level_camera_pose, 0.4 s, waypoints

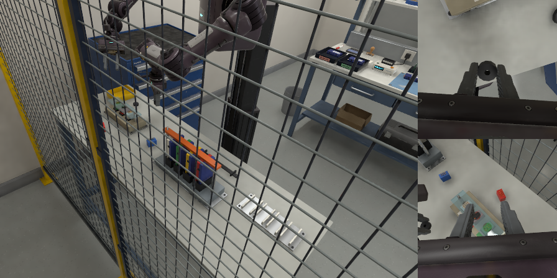R -393 555 1172, 7 69 -72, -99 -1 -11, 40. L -194 719 1174, -3 100 2, -36 -3 93, 28. Base. Camera 1651, 6 62 78, 100 -9 0
R402639543507569428401499489040 L452680544497600502464497593028 B500500500

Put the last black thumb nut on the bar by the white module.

R412668556506594466403498475048 L449652525479595521467473590018
